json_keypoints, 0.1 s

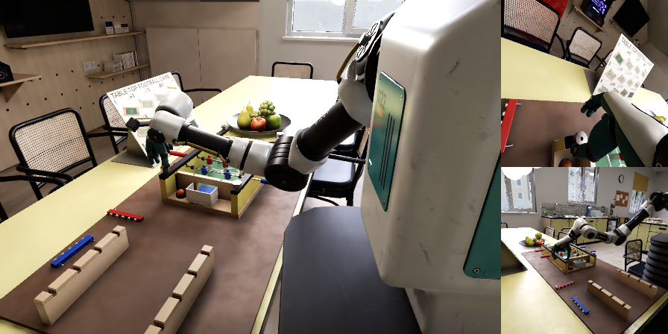R 537 -521 871, 3 -3 -100, 70 -71 5, 59, tips 14 8 124, 24 82 125, 6 82 125, -10 40 66, -21 39 60. Base. Camera 166 289 1286, 11 -89 -45, -99 -13 0
{"arm": {"points": [533.3, -516.7, 990.7, 509.5, -492.5, 869.0, 565.2, -548.5, 872.6], "thumb": [14.1, 8.2, 124.2], "index": [23.5, 82.3, 125.3], "middle": [6.3, 82.1, 125.3], "ring": [-10.0, 40.2, 65.7], "little": [-21.1, 39.0, 59.5]}, "base": [0.0, 0.0, 0.000]}

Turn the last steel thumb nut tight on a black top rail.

{"arm": {"points": [547.8, -520.7, 990.8, 528.4, -500.5, 869.3, 575.8, -548.5, 872.6], "thumb": [14.7, 11.4, 124.2], "index": [23.5, 82.5, 125.3], "middle": [6.2, 82.6, 125.3], "ring": [-10.1, 40.4, 65.8], "little": [-20.7, 38.9, 59.5]}, "base": [0.0, -0.1, 0.000]}
